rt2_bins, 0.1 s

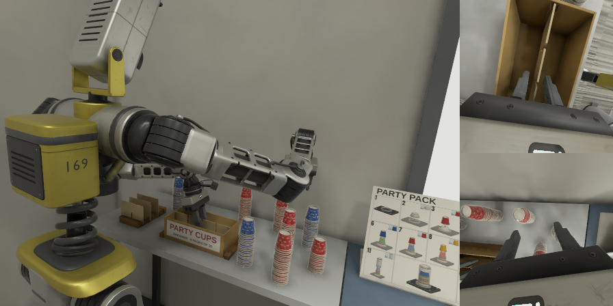R 623 -321 223, 37 15 -92, 37 -93 0, 69. L 405 -56 62, 3 -34 -94, -99 -10 0, 30. Base. Camera -374 -617 555, 84 50 -22, 52 -85 7

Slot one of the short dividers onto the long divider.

0 128 128 128 128 128 128 94 128 128 137 128 128 128 186 128 128 128
